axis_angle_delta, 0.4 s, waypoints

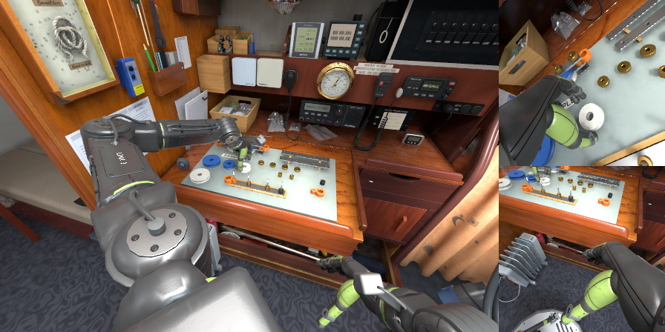R 281 141 63, -42 30 -86, 73 67 -12, 96, tips 15 -12 123, 21 106 124, 4 106 125, -13 107 122, -28 104 102. L 368 631 44, 0 0 -100, -75 -66 0, 61, tips 15 -9 125, 24 -85 126, 6 -84 125, -10 -40 66, -21 -39 59. Base. Head 59 38. Camera 64 78 529, 40 67 -62, 86 -51 0

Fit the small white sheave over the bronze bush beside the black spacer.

right position: 0.0 0.0 0.0; rotation: 0.02 0.07 -1.00 0.5
left position: 0.1 0.0 -1.7; rotation: -0.48 -0.34 0.81 0.6; gripper: 6.1; thumb: 0.0 0.0 0.0; index: 0.0 0.0 0.0; middle: 0.0 -0.1 0.0; ring: 0.0 0.0 0.0; little: 0.0 0.0 0.0
base: 0.0 0.0 0.0
